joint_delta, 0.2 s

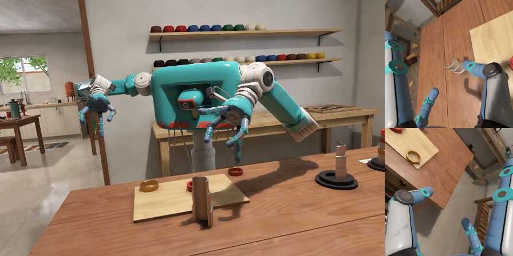R joints 40 82 -33 137 56 -50 133, 460 -244 216, 70 41 -58, 51 -86 1, 69, tips 0 -42 123, 96 0 109, 0 41 123, -94 0 111. L joints 39 36 -12 105 -133 77 -85, 594 231 180, 67 -38 -64, -50 -87 -1, 59, tips 0 38 123, 93 0 111, 0 -34 123, -93 0 111. Torso joints 429. Base. Camera 1135 363 319, -92 -34 -18, -33 94 -7

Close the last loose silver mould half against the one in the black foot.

R500500500500500501500501t500501500i500500500m500500500r497500497 L557468458423446536555499t500497501i503500497m500498500r497500497 B500500500
